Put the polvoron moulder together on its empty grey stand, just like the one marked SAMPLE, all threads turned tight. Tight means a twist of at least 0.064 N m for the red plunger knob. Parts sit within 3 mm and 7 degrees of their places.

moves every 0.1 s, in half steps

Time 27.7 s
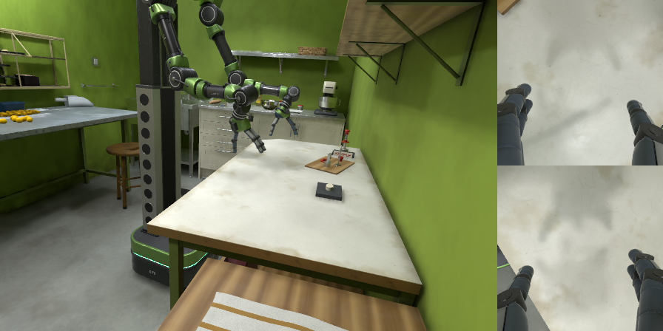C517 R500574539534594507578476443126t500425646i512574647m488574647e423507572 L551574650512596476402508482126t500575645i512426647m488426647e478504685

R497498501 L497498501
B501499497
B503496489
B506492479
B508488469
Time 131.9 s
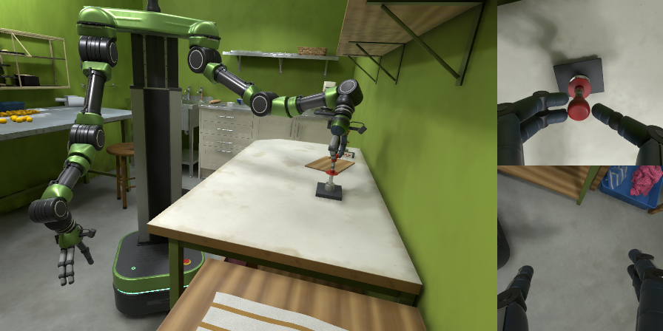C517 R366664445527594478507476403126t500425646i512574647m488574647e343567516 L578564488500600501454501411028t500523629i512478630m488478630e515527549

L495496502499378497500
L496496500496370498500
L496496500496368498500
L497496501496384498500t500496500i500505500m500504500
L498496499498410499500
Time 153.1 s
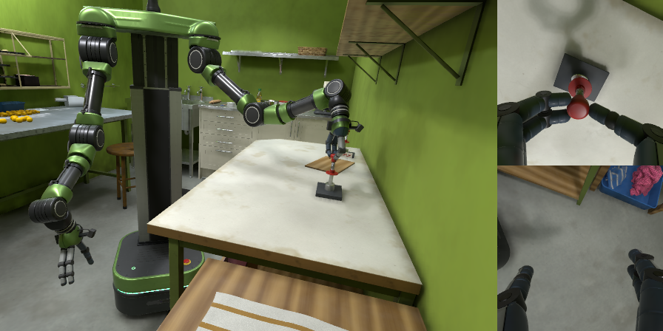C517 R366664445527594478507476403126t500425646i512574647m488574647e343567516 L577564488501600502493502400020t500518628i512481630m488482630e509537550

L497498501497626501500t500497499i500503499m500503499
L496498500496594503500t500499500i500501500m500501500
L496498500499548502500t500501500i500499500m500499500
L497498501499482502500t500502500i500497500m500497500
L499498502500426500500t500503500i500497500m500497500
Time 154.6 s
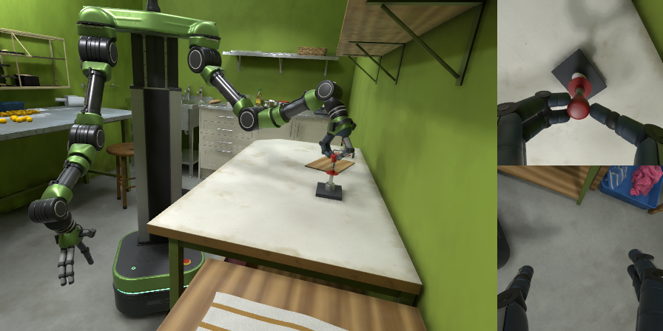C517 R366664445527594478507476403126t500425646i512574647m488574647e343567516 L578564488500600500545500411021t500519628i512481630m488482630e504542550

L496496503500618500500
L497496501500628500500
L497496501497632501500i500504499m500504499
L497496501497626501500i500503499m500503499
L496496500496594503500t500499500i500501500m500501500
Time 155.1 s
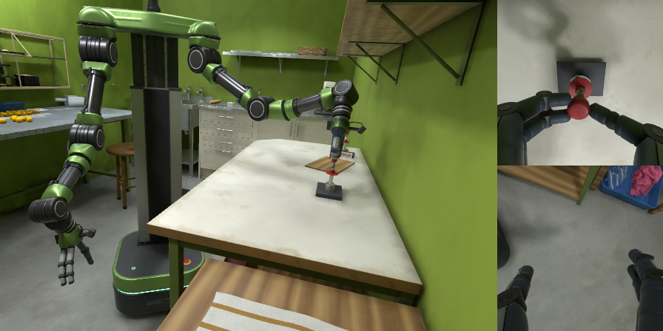C517 R366664445527594478507476403126t500425646i512574647m488574647e343567516 L578564488501600501458501409020t500519629i512481630m488483630e513530549

L496496500497556501500t500501500i500499500m500499500
Lt500502500i500497500m500497500
Lt500503500i500497500m500497500
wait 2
Lt500501500m500498500
Lt500501500
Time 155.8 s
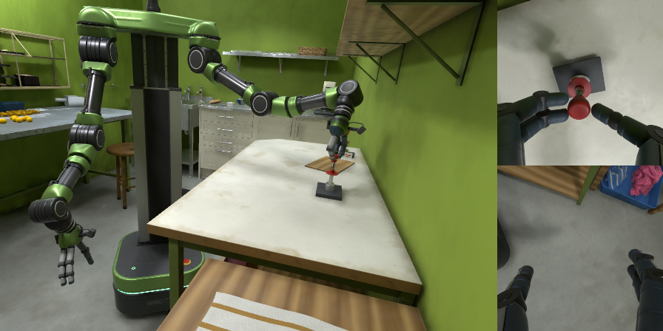C517 R366664445527594478507476403126t500425646i512574647m488574647e343567516 L577564488501600500443500418027t500522629i512478631m488479630e515525548

L497498501500478500500
L497498501500438500500
L497498501500400500500
L497498501500378500500
L497498501498370499500
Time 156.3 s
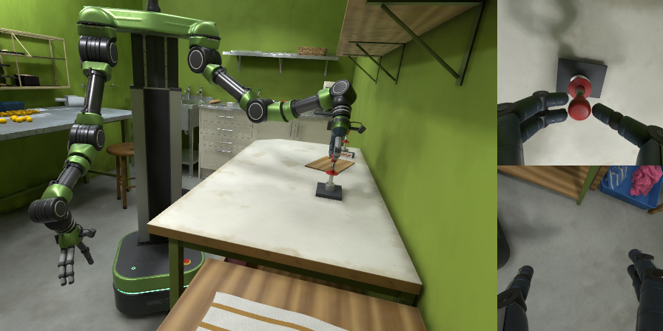C517 R366664445527594478507476403126t500425646i512574647m488574647e343567516 L578564488500600501487501401028t500523629i512478631m488478630e511534550

L496496500498370499500
L496496498498384499500t500496500i500505500m500505500
L498496499499410497500
L498498499499448497500t500500501i500501500m500500501
L497498501499486497500t500498499i500501499m500501499
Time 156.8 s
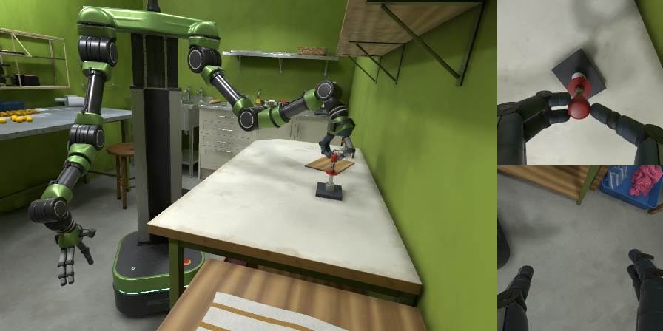C517 R366664445527594478507476403126t500425646i512574647m488574647e343567516 L578564488500600500558500419023t500521629i512481631m488481631e504542550

L496498503500532500500t500496498i500503499m500502499
L496498503500576500500i500503499
L496498503500608500500t500498500
L497496501500624500500
L497496501499630502500t500498499
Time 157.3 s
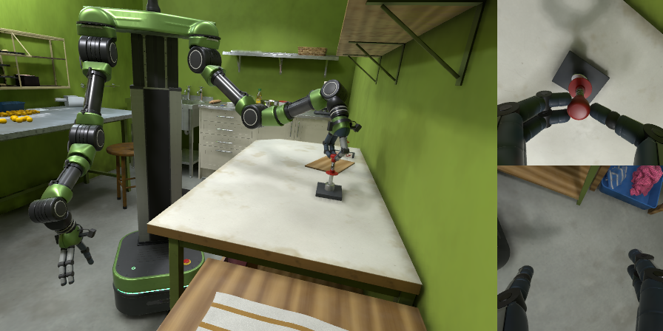C517 R366664445527594478507476403126t500425646i512574647m488574647e343567516 L577564488500600501511501401021t500519629i512481630m488482630e508538550

L497496501499632502500t500497499i500503499
L497496501496612503500t500498499i500502499
L496496500496574503500t500500501i500501500m500501500
L497496501497516501500t500502500i500498500m500498500
L497496501500452500500t500503500i500497500m500497500
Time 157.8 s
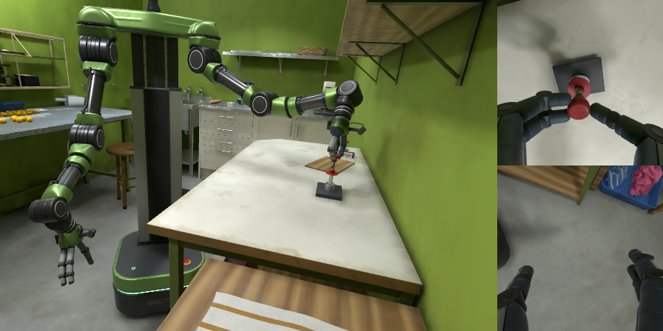C517 R366664445527594478507476403126t500425646i512574647m488574647e343567516 L577564488500600500447500416021t500520629i512481630m488482630e515525548

L499498502500404500500t500503500i500497500m500497500
L497498501500378500500t500502500
L497498501498370499500
L496496500499368497500m500499500
L497496501499384497500i500501500m500500501
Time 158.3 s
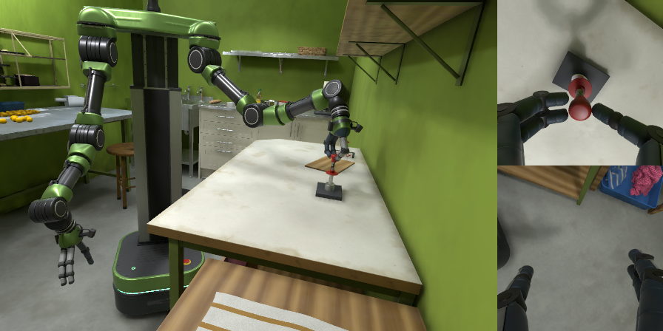C517 R366664445527594478507476403126t500425646i512574647m488574647e343567516 L578564488499600501525501403028t500523629i512478631m488478630e507539550

L498496499497410496500t500497499i500502499m500502499
L498496499499448497500t500497500i500503500m500503500
L497498501499486497500t500499500i500501500m500501500
L496498503500532500500t500497499i500502499m500502499
L496498503500576500500t500495498i500504499m500504499
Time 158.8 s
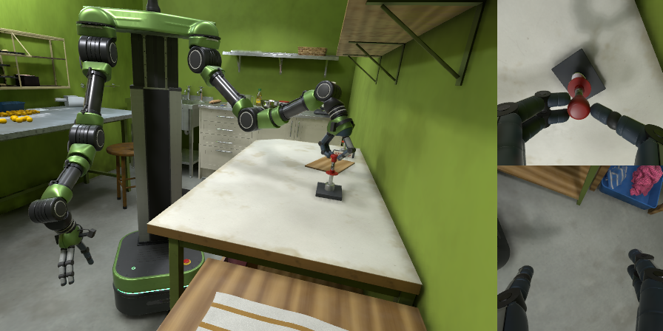C517 R366664445527594478507476403126t500425646i512574647m488574647e343567516 L578564488500600500555500417023t500521629i512480630m488480630e504542550

L496498503500608500500
L497498501500624500500i500504499m500504499
L497496501499630502500t500496499i500504499
L497496501497632501500
L497496501497612501500t500498499i500502499m500502499
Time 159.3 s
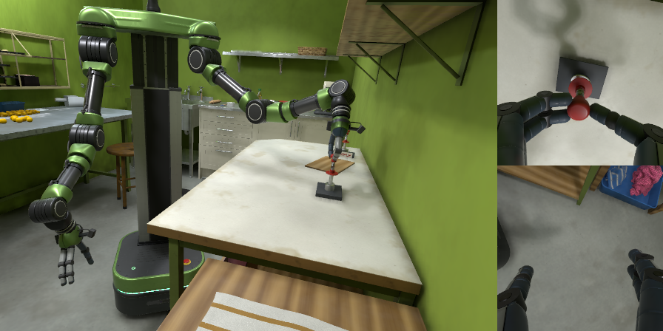C517 R366664445527594478507476403126t500425646i512574647m488574647e343567516 L577564488500600502473502404019t500519628i512482630m488482630e512532550

L496496500497574501500t500500499i500499500m500499500
L497496501497516501500t500502500i500498500m500498500
L497496501499450502500t500503500i500497500m500497500
L499496502500404500500
L497498501500378500500
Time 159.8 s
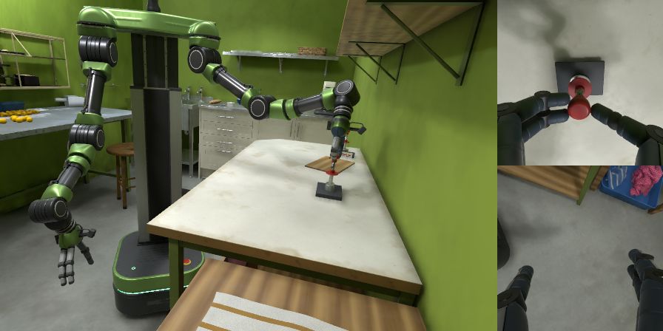C517 R366664445527594478507476403126t500425646i512574647m488574647e343567516 L578564488500600501469501405025t500522629i512479630m488479630e513531550

L497498501498370499500
L497498501498368499500
L498496499499384497500t500500501
L498496499499410497500t500498500i500502500m500501500
L496496498499448497500t500498501i500503501m500503501
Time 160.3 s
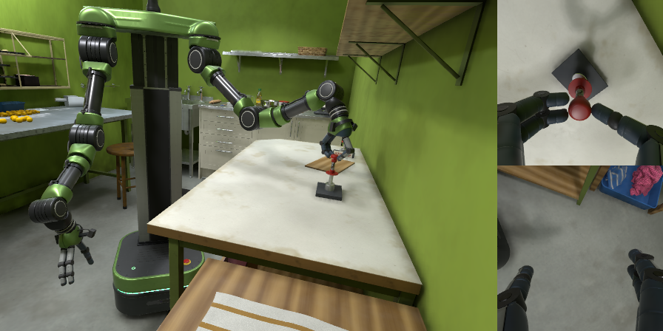C517 R366664445527594478507476403126t500425646i512574647m488574647e343567516 L578564488499600501548501412026t500522629i512479630m488479630e504542550

L497496501499486497500t500499500i500501500m500501500
L496498503501532498500t500497499i500502499m500503499
L496498503500576500500t500494497i500504498m500504498
L496498503500608500500t500496498i500503499m500503499
L499498502499624502500
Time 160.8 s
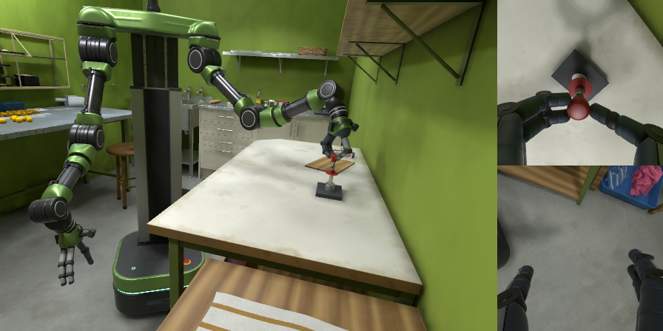C517 R366664445527594478507476403126t500425646i512574647m488574647e343567516 L577564488500600501530501404020t500519628i512481630m488482630e506540550

L497496501497632501500i500503499
L497496501497632501500t500497499i500504499m500503499
L496496500497610501500t500496499
L496496500497568501500
hold
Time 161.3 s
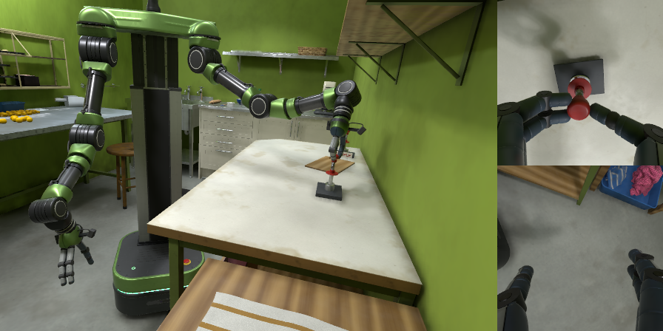C517 R366664445527594478507476403126t500425646i512574647m488574647e343567516 L577564488501600501449501414020t500519629i512482630m488482630e515527549

L496496503499510502500m500503499
hold
hold
hold
L497496501500502500500
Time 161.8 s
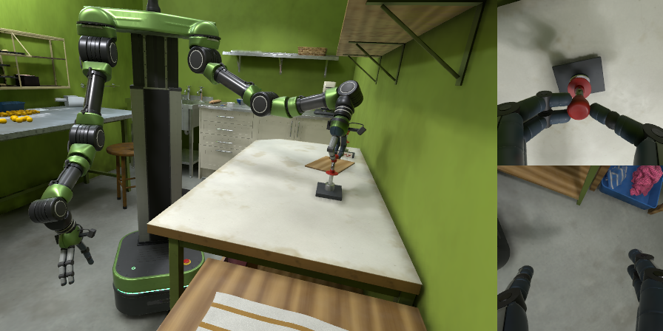C517 R366664445527594478507476403126t500425646i512574647m488574647e343567516 L577564488500600500445500416020t500519629i512482630m488482630e515525548

L497496501499498497500t500499500i500501500m500501500
L497496501499464497500t500501500i500499500m500499500
L497496501501420498500t500502500i500498500m500498500
L497496501500388500500t500503500i500497500m500497500
L497496501498374499500
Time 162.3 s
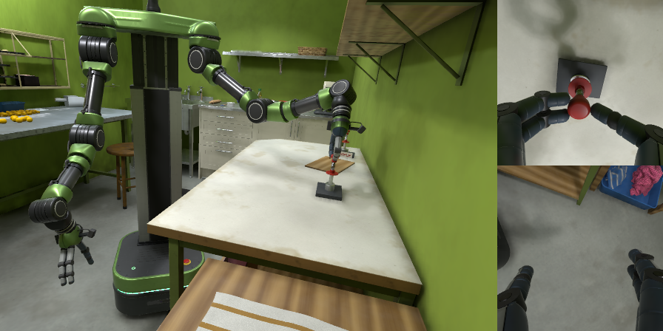C517 R366664445527594478507476403126t500425646i512574647m488574647e343567516 L578564488500600501487501401025t500522629i512479630m488480630e512533550

L497498501498370499500
L498498499498374499500t500496500i500504500m500503500
L498496499496396498500t500498499i500502499m500501500
L498496499497426496500t500497500i500503500m500502500
L497496501499468497500
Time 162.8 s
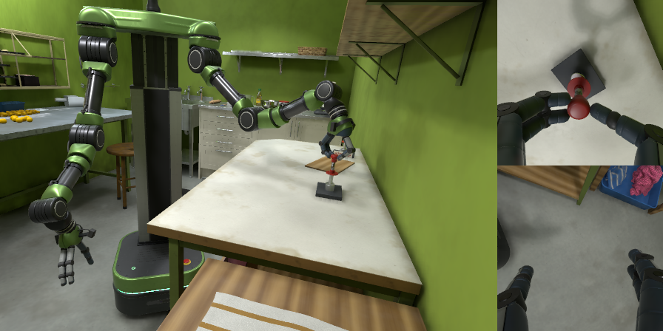C517 R366664445527594478507476403126t500425646i512574647m488574647e343567516 L578564488500600500559500419022t500520629i512481631m488481630e504542550

L496498503501508498500t500497498i500502499m500502499
L496498503502554501500t500498499m500501500
L497498501502594501500t500498499
L497498501500618500500t500498499i500502499m500502500
L497496501498628499500t500497498i500503499m500502499
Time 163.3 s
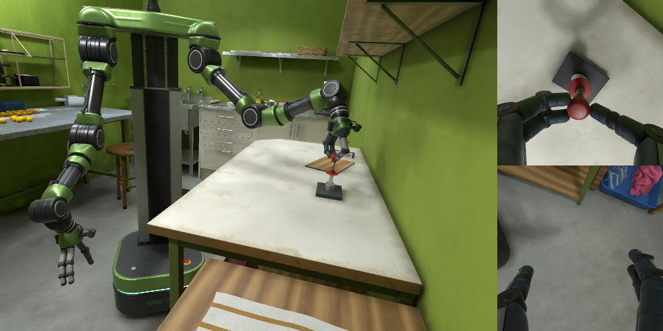C517 R366664445527594478507476403126t500425646i512574647m488574647e343567516 L577564488501600501511501401021t500519629i512481630m488482630e507539550

L497496501497632501500m500502499
L497496501497626501500t500496499i500504499m500502499
L496496500497590501500
L496496500497548501500t500496499m500503499
Li500504498
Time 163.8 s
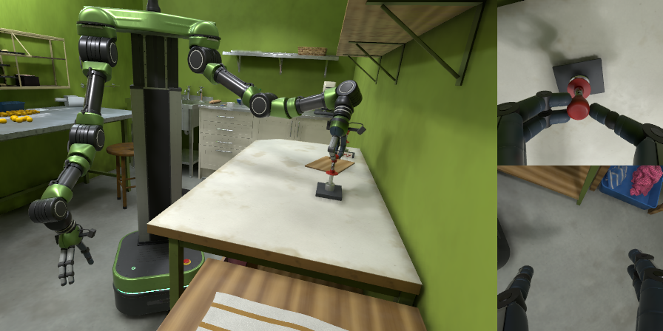C517 R366664445527594478507476403126t500425646i512574647m488574647e343567516 L577564487501600500447500415020t500518629i512481630m488482630e515526549

Lt500495498m500504499
Lt500497499i500503499m500502500
hold
L496496503500502500500t500499500i500502500m500501500
L496496503502506501500t500500499i500501500m500500499
L496496503502484501500t500501500i500499500m500499500
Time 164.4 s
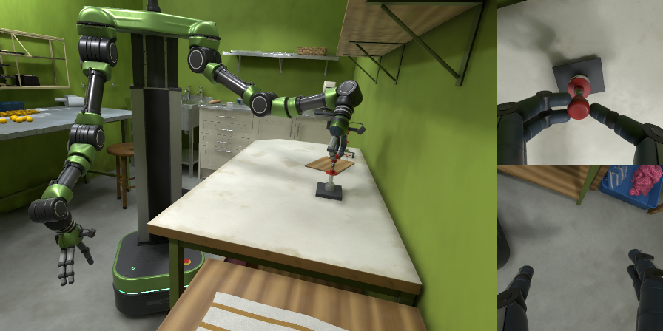C517 R366664445527594478507476403126t500425646i512574647m488574647e343567516 L577564488501600500445500417021t500519629i512481631m488482630e515525548

L497496501502442501500t500502500i500497500m500497500
L497498501500402500500t500503500m500497500
L496498503498380499500
L496498503498372499500
L497496501499370497500t500501500
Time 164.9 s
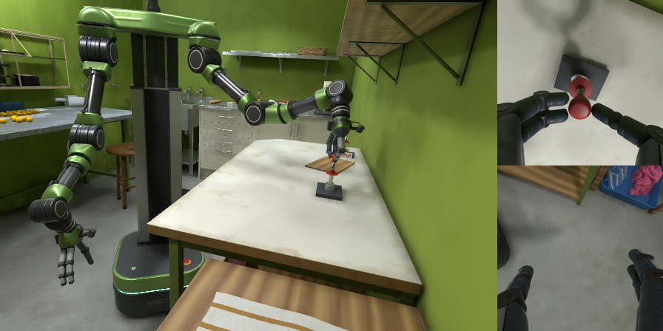C517 R366664445527594478507476403126t500425646i512574647m488574647e343567516 L578564488499600501506501400027t500523629i512478631m488479630e509537551

L498496499499382497500t500499500i500501500
L498496499499408497500t500497499i500502499m500502500
Lt500497501i500503500m500503501
L497496501499488497500t500499500i500502500m500501500
L497498501500526500500t500496498i500504499m500503499
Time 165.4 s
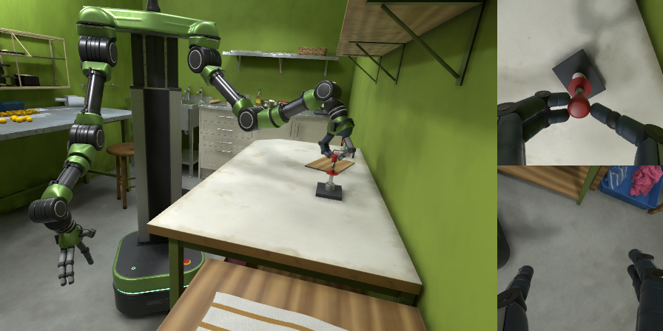C517 R366664445527594478507476403126t500425646i512574647m488574647e343567516 L578564488500600500559500420023t500521630i512480631m488480631e503542550

L496498503500558500500t500493496i500505498m500504498
L496498503500580500500t500494497
L497498501500590500500t500495498i500506498m500504499
L497496501499594502500t500497499i500505498m500502499
L497496501499596502500
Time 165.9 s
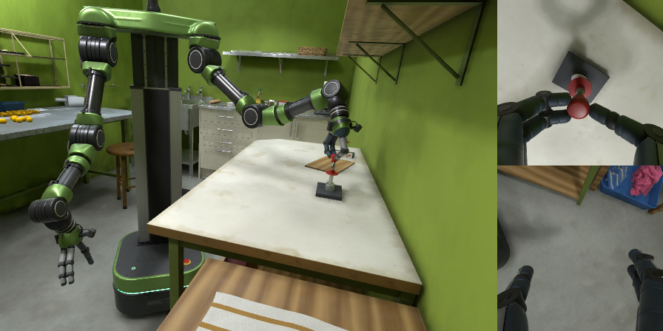C517 R366664445527594478507476403126t500425646i512574647m488574647e343567516 L577564488500600501510501401019t500518628i512481630m488483629e508538550

L497496501497580501500
L497496501497550501500t500496498i500505498m500502499
Lt500495498i500506498m500503499
Lt500494497
hold
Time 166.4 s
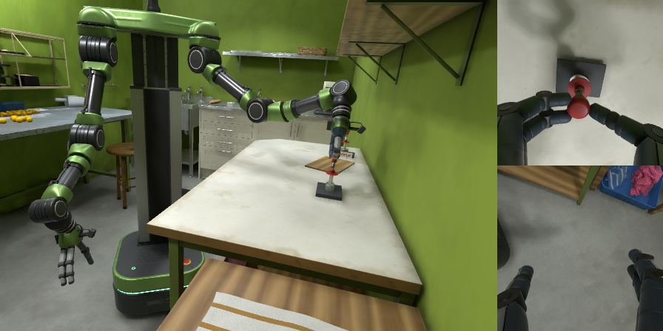C517 R366664445527594478507476403126t500425646i512574647m488574647e343567516 L577564488500600500475500403019t500518628i512481630m488483629e512532550

Li500507497m500503499
L496496503500504500500t500493497i500508497
L496496503500520500500m500504499
L496496503498538499500
L497496501498552499500
L497496501498554499500
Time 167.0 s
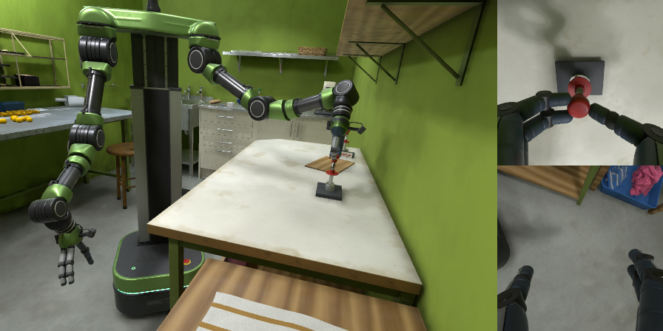C517 R366664445527594478507476403126t500425646i512574647m488574647e343567516 L577564488500600500459500409018t500518628i512481631m488485629e514529549

L496498500500540500500
L496498503500522500500i500510495m500501499
L497498501500510500500
L497498501
hold
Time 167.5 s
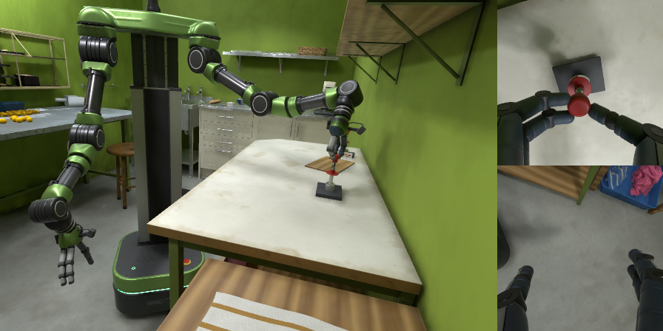C517 R366664445527594478507476403126t500425646i512574647m488574647e343567516 L577564488500600500444500417017t500518628i512480631m488487629e515525548

hold
Lt500496499i500506498
Lt500499500i500501500
Lt500502500i500499500m500498500
Lt500503500i500498500m500497500
Lt500504500i500497500m500496500
hold
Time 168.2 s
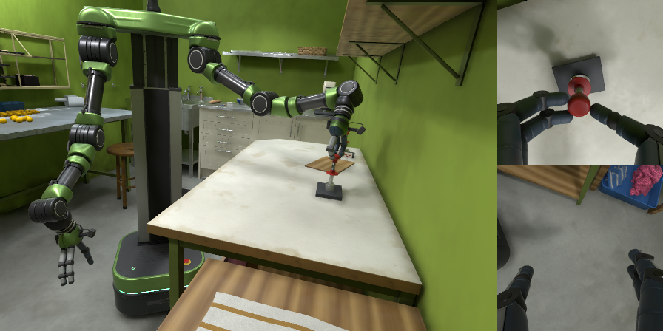C517 R366664445527594478507476403126t500425646i512574647m488574647e343567516 L577564488500600500443500418023t500521629i512477631m488484629e515525548

Lt500501500i500499500
L496496503i500501500
hold
hold
L497498501t500497501i500505500m500501502
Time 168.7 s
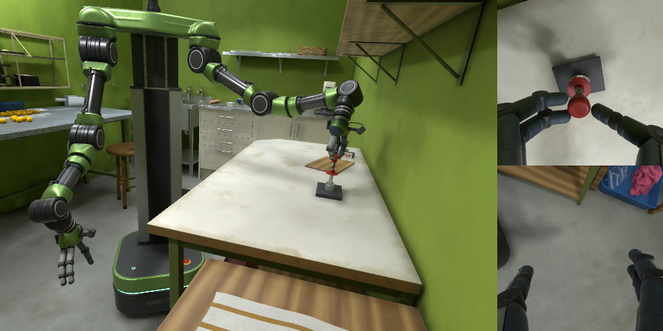C517 R366664445527594478507476403126t500425646i512574647m488574647e343567516 L577564488500600500443500418025t500522629i512477631m488482629e515525548

Lt500499500i500501499m500499501
Lt500498500i500502499m500501501
Lt500499500m500500501
Lt500498499i500503499m500501500
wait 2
L497498501500490500500t500499500
L497496501500480500500
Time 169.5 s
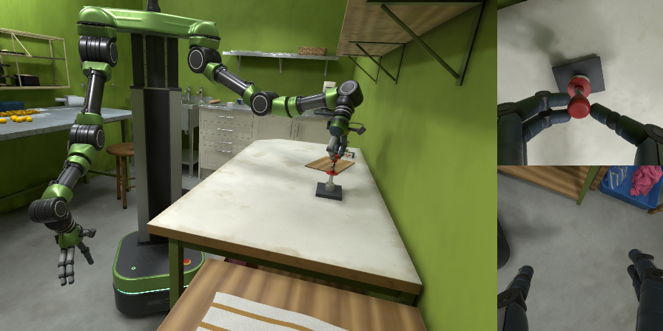C517 R366664445527594478507476403126t500425646i512574647m488574647e343567516 L577564488500600500444500417021t500520629i512480630m488482630e515525548

L496496503500472500500
L496496503500472500500m500501500
L496498503500480500500
Lt500498499
Li500502500
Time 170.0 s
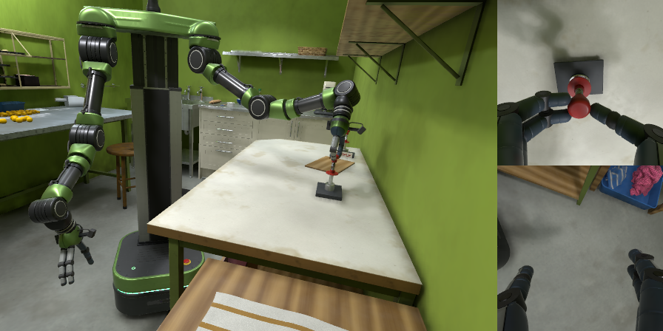C517 R366664445527594478507476403126t500425646i512574647m488574647e343567516 L577564488500600500458500409021t500520629i512480630m488483630e514529549

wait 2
Lt500499500i500501500
Lt500500501i500500499
Lt500502500i500498500m500498500
Lt500503500i500497500m500497500
Lt500504499i500496500m500495500
Lt500505500i500496500m500493500
L497496501
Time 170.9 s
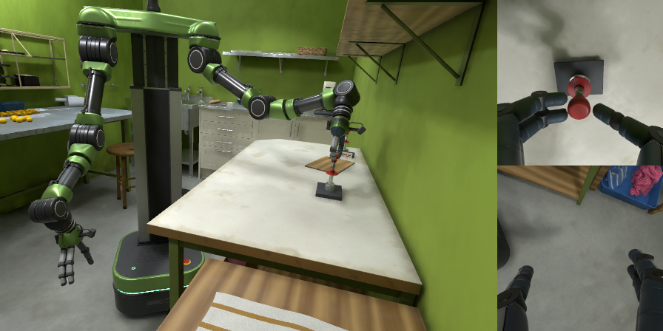C517 R366664445527594478507476403126t500425646i512574647m488574647e343567516 L577564488500600500458500409031t500525629i512476631m488477630e514529549

Li500498500
hold
hold
L497484501
L496460503
L486440511496500494500
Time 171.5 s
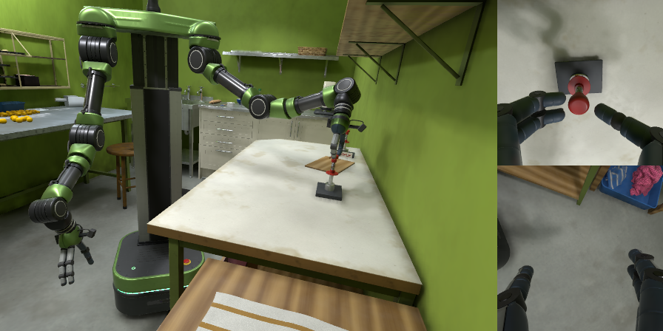C517 R366664445527594478507476403126t500425646i512574647m488574647e343567516 L577561488500600500458500409034t500526629i512475631m488475630e514528549

L466430528491500487500
L445436544484500479500
L429448556481500475500
L426462559479500474500
L434474552482500478500
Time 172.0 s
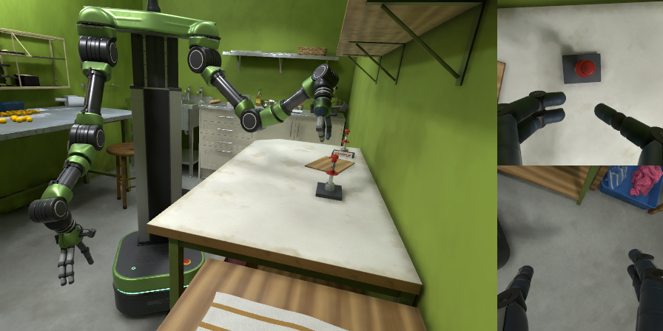C517 R366664445527594478507476403126t500425646i512574647m488574647e343567516 L566549497516598488458496409035t500526629i512475631m488475630e506544556

L449482539486500484500
L469490522
hold
L494498504
L496498503
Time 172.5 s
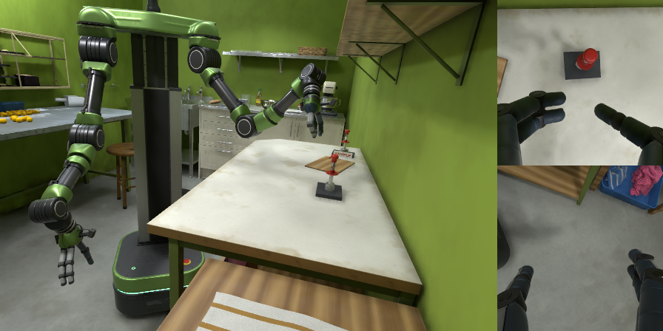C517 R366664445527594478507476403126t500425646i512574647m488574647e343567516 L562548500521596483458494409035t500526629i512475631m488475630e501551560

hold
hold
hold
hold
hold
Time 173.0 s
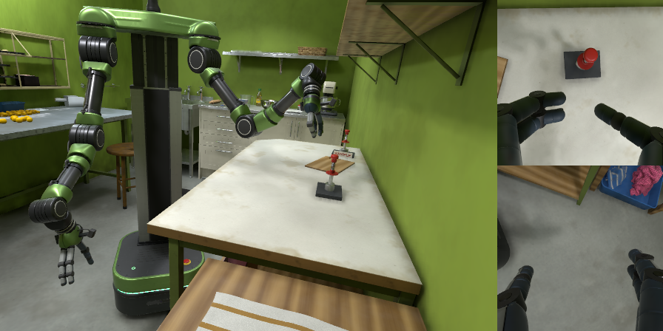C517 R366664445527594478507476403126t500425646i512574647m488574647e343567516 L561548500521596483458494409035t500526629i512475631m488475630e501551560

done
